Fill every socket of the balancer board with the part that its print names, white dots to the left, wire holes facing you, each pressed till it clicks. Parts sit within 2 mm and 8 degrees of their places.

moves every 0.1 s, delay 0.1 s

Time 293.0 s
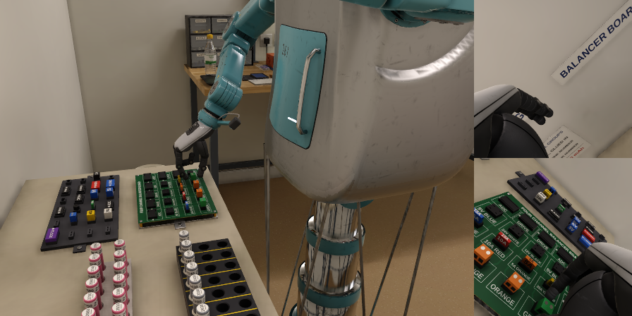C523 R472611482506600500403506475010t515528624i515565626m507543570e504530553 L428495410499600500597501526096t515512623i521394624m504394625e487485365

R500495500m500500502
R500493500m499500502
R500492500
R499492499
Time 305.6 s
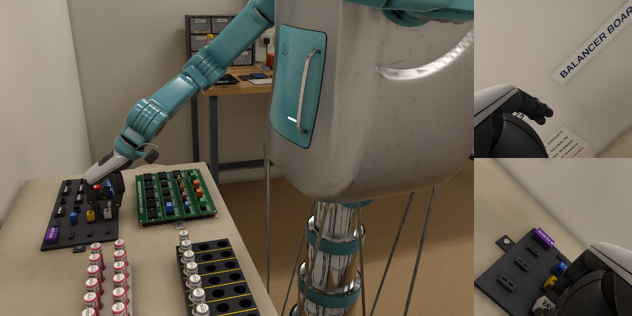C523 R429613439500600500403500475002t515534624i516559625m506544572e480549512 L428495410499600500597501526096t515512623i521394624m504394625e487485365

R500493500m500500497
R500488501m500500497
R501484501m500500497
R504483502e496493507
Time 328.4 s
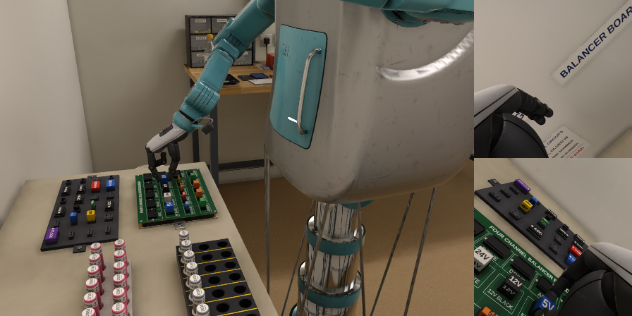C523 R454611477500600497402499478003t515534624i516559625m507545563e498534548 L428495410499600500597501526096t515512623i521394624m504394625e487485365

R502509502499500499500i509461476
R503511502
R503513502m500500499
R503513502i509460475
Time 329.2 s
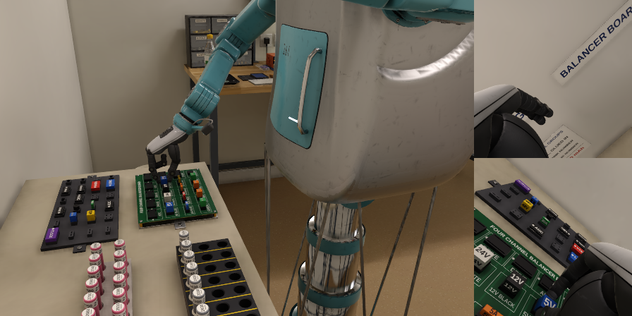C523 R454612477500600494402498478001t515536624i516559625m507545563e499534549 L428495410499600500597501526096t515512623i521394624m504394625e487485365

R499501500e495497499
R499500500
hold
hold
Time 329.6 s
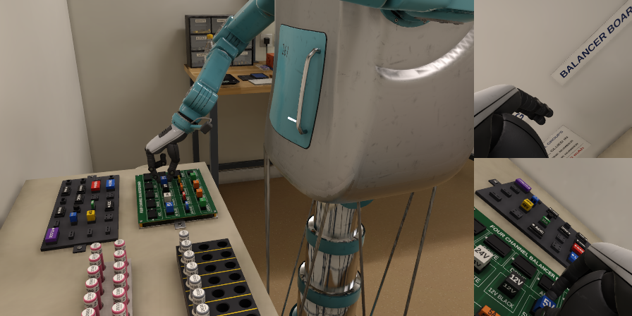C523 R454612477501600495402500478001t515535624i516559625m507545563e497533548 L428495410499600500597501526096t515512623i521394624m504394625e487485365

Rt502522491i504478490
R499500500t500499500i500499500
Ri499501500
Rt500499500i499502500
Rt500499500i499502500
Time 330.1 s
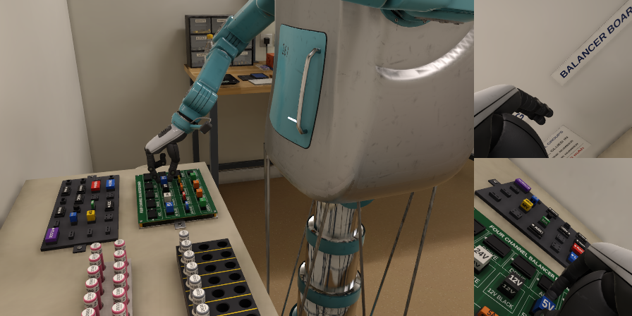C523 R453612477501600495402500478005t515532624i516560626m507545563e497533548 L428495410499600500597501526096t515512623i521394624m504394625e487485365

Rt500499500i500502500
Rt500497499i499503499
R500500500
Ri500501500
Rt500499500m500499505
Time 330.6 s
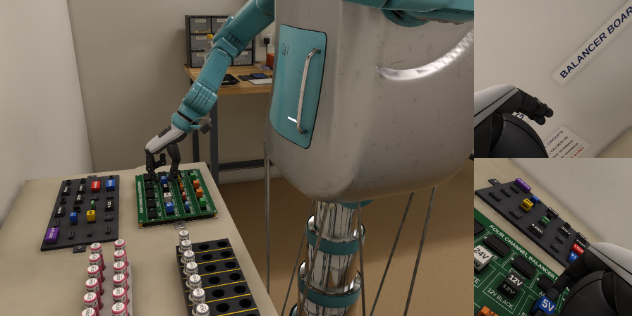C523 R453612477501600495402500478009t515530623i515564625m507545563e497533548 L428495410499600500597501526096t515512623i521394624m504394625e487485365

Rt500500501m500499504
R500499500m499499508
R500497500m499500505
R500493500
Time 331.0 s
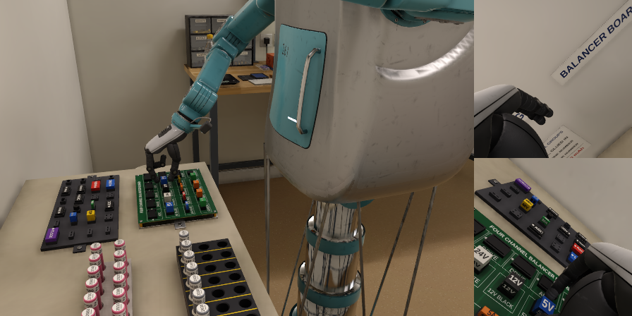C523 R454612477501600495402500478009t515529624i515564625m507543569e497533548 L428495410499600500597501526096t515512623i521394624m504394625e487485365

R500491500m500500502
R500492500m500500502
R496491497m500500502
R489488492m500500502
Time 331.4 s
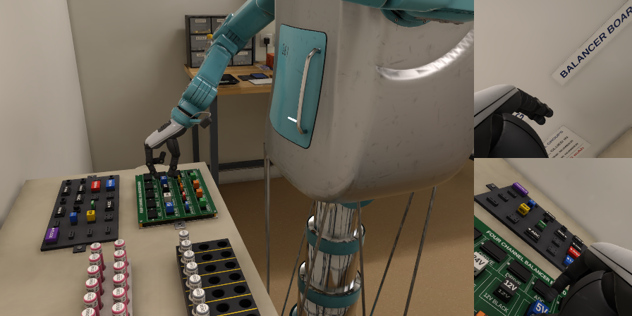C523 R453608477501600495402500478009t515530624i516564625m506543572e497531549 L428495410499600500597501526096t515512623i521394624m504394625e487485365

R478488485501499500500m500500502
R467490478
R459493473501499500500
R457497471
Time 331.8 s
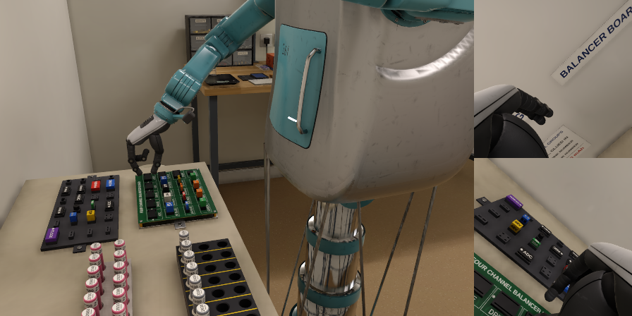C523 R442603469501600496403500477009t515530624i516564625m506543574e492533545 L428495410499600500597501526096t515512623i521394624m504394625e487485365

R456500470501499501500
R456502471502499501500e473509462
R456505471e474506460
R457508472501500501500e478506458
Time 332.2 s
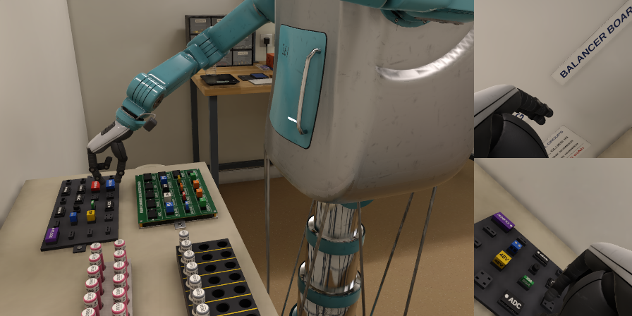C523 R423604457501600498403501476009t515530624i516564625m506543574e480538529 L428495410499600500597501526096t515512623i521394624m504394625e487485365

R464511476501500501500e484506462
R474514482501499501500e489505469
R485516490
R494516497
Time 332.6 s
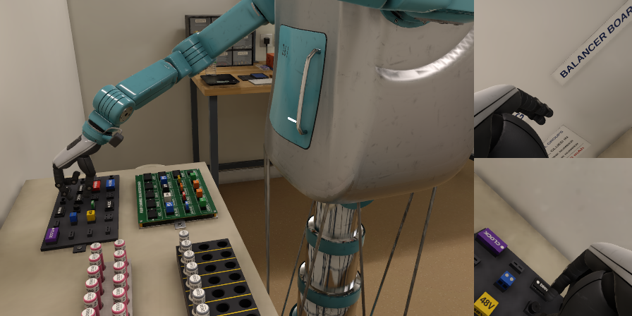C523 R409609447501600500403501475009t515530624i516564625m506543574e473540513 L428495410499600500597501526096t515512623i521394624m504394625e487485365

R499514500
R501510500
R501506500
R500503500
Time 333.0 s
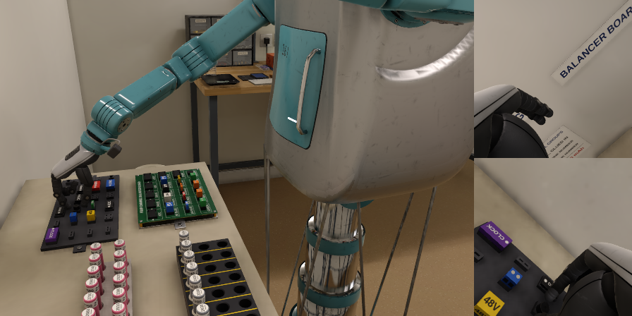C523 R408614447501600500403501475009t515530624i516564625m506543574e473543509 L428495410499600500597501526096t515512623i521394624m504394625e487485365

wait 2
Rt500503500i500497500
Rt500505500i500495500
hold
Rt500504500i500495500
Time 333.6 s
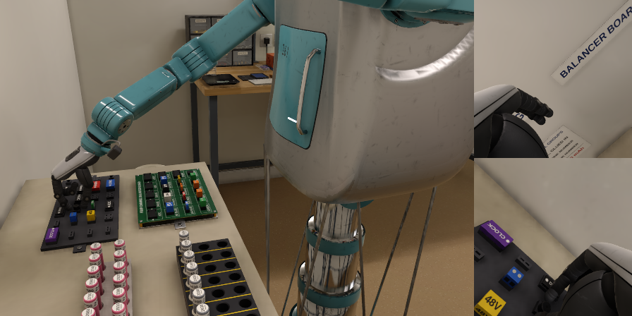C523 R408614447500600500403500475006t515532624i516561626m506543574e473543509 L428495410499600500597501526096t515512623i521394624m504394625e487485365

hold
Rt500503499i500496499
Rt500507497i501493497m500500497
Rt501510496i502490496
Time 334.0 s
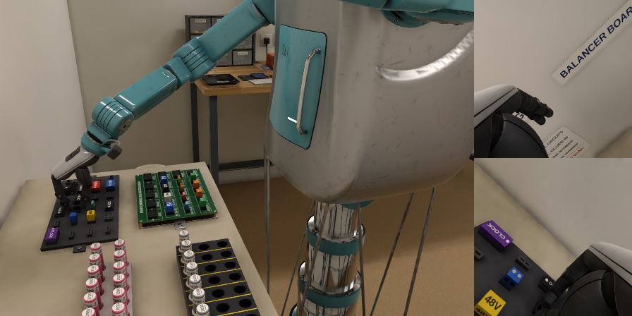C523 R408614447500600500403500475002t515534625i516559626m506543574e473543509 L428495410499600500597501526096t515512623i521394624m504394625e487485365

Rt501510497m500500497
Rt501510497m500500497
Rm500500497
Rm500500497
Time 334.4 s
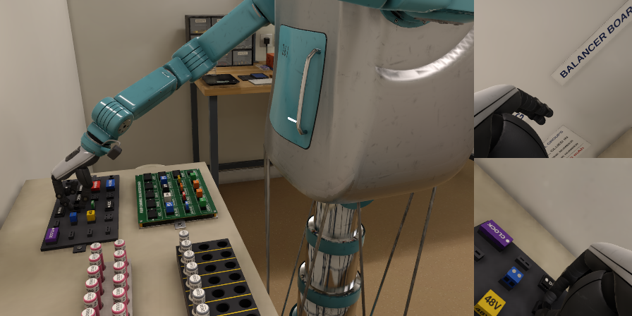C523 R408614447500600500403500475001t515535624i516558625m506544571e473543509 L428495410499600500597501526096t515512623i521394624m504394625e487485365

Rm500500497
hold
Rm500500497
R500497500
R500493500m500500497
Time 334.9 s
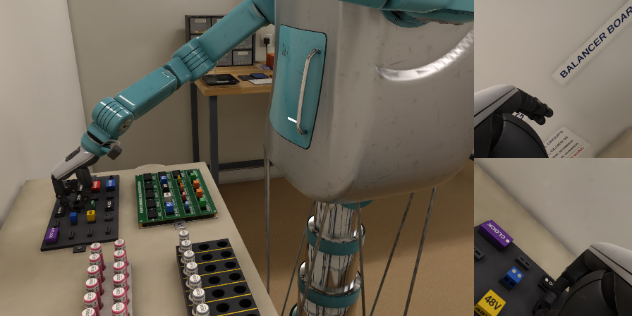C523 R408614447500600500403500475001t515535624i516558625m506544567e473543509 L428495410499600500597501526096t515512623i521394624m504394625e487485365

R500487501
R501483502
R509483507m500501498
R518484514
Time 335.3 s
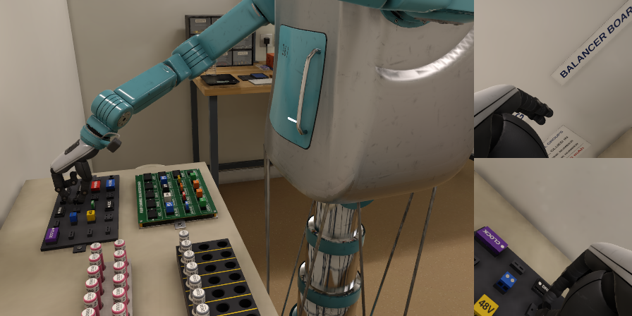C523 R408609447500600500403500475001t515535624i516558625m507544564e473541511 L428495410499600500597501526096t515512623i521394624m504394625e487485365

R528487522
R536491528
R539494531500500500500e520490541
R540495531e521487539
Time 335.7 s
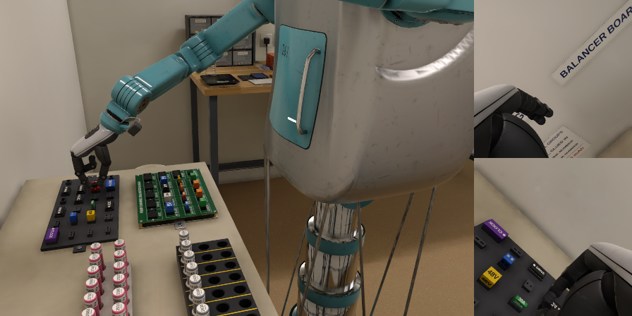C523 R420604456500600500403500475002t515535624i516558625m507545562e478539525 L428495410499600500597500526096t515512623i521394624m504394625e487485365

R540497531500500500500e523487536
R540499531e524486534
R539499531500500500500e525483532
R538500530e525481530
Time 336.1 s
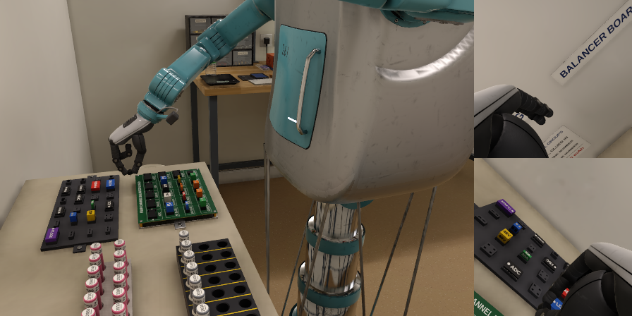C523 R437602470499600500403499475002t515535624i516558625m507545562e488533542 L428495410499600500597500526096t515512623i521394624m504394625e487485365

R539501530500500501500e524478527
R540503531t502510498
R539504531
R538506529
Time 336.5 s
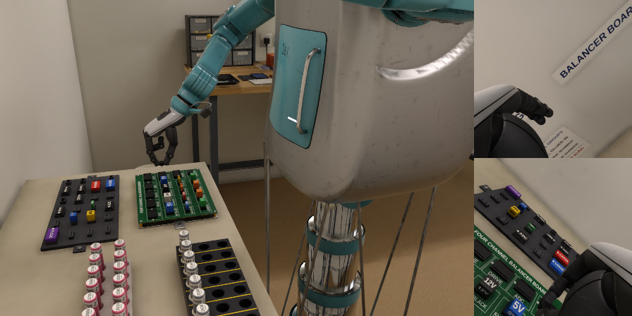C523 R456602485498600500403498475001t515535624i516558625m507545562e501521556 L428495410499600500597501526096t515512623i521394624m504394625e487485365

R531509524
R523513518499500500500
R513513510
R504512503
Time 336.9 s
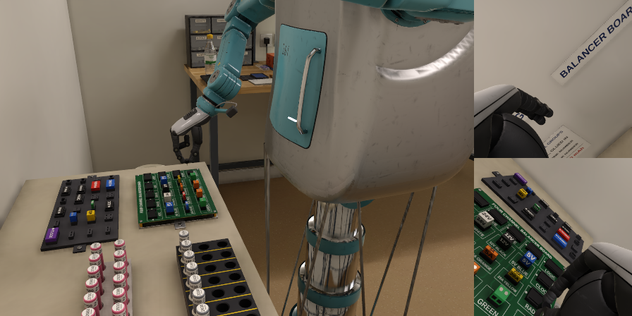C523 R468606493497600499403497475001t516535624i516558625m507545562e506517559 L428495410499600500597501526096t515512623i521394624m504394625e487485365

R500510500
R500507500
R500503500
hold
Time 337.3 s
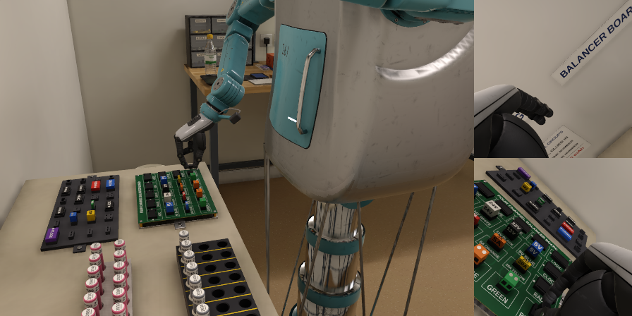C523 R469610494498600499403497475001t516535624i516558625m507545562e506519559 L428495410499600500597501526096t515512623i521394624m504394625e487485365

hold
R499501500
R498501500501500500500
R499502500
R500503499
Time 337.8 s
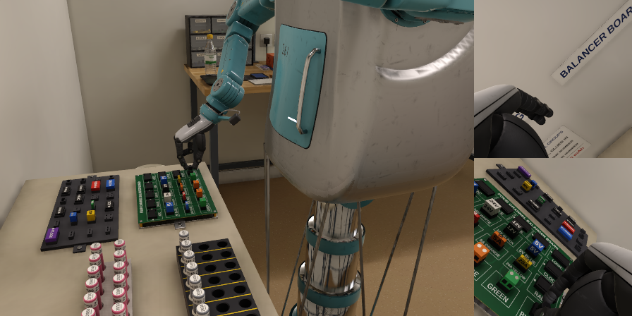C523 R469611494498600499403497475001t516535624i516558625m507545562e506519558 L428495410499600500597501526096t515512623i521394624m504394625e487485365

R500504500
R500504500
R500503500
hold
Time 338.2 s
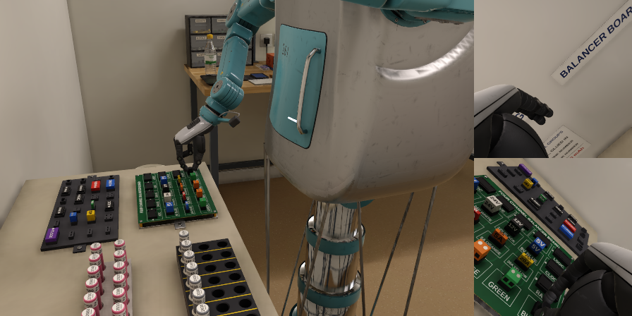C523 R469612494498600500403498475001t516535624i516558625m507545562e506520558 L428495410499600500597501526096t515512623i521394624m504394625e487485365

hold
R500500500t501505499i501495499
Rt500499500i500499500
Ri500501500
Rt500498500i500501500
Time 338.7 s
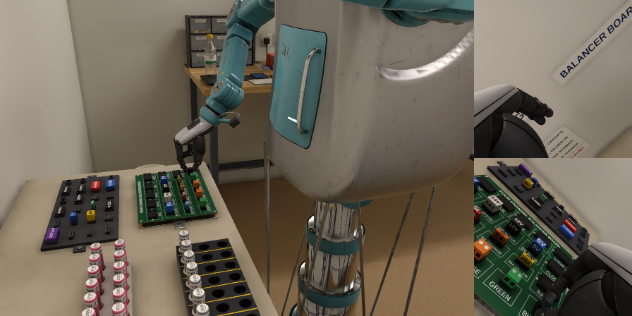C523 R469612494498600500403498475002t516534625i516559626m507545562e506521558 L428495410499600500597501526096t515512623i521394624m504394625e487485365

R500500500t500498500i500502500
R500498500t500498500i499502500
R500492500
R500487500m500499504
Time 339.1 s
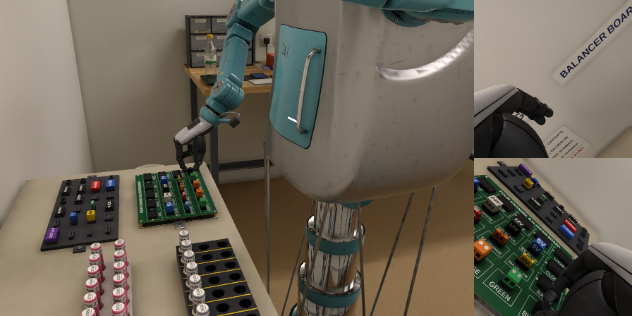C523 R469612494498600500403498475006t516532625i516560626m507545562e506520558 L428495410499600500597501526096t515512623i521394624m504394625e487485365

R500491499i500501500
Rm500499508
Ri500501500m500500505
hold
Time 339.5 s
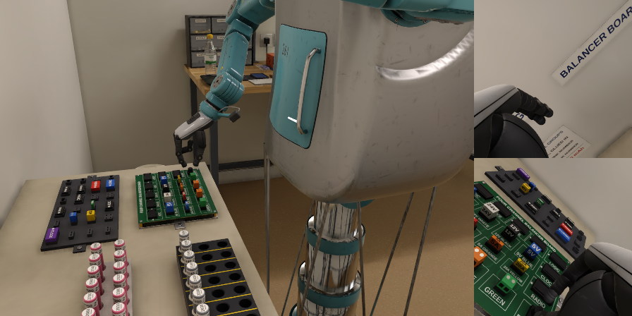C523 R469608494498600500403498475006t515531625i516562626m507544567e506518559 L428495410499600500597501526096t515512623i521394624m504394625e487485365

Rt500504500i500496500m500500505
Rt499506500i500494500
R500500501500500499500
R500500501500500498500t500506500i501494500
